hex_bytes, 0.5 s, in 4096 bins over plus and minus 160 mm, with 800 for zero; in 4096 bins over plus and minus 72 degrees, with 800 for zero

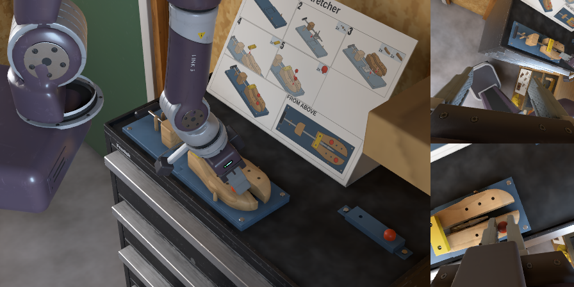R 29 848 927, 38 90 21, 48 0 -88, 18. L -389 594 1164, 43 90 3, 67 -30 -67, 94. Base. Camera 917, -1 63 77, 100 1 0

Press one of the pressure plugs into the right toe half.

7AA7F8887800800800FFF7F77FD7F9800800800000800800800
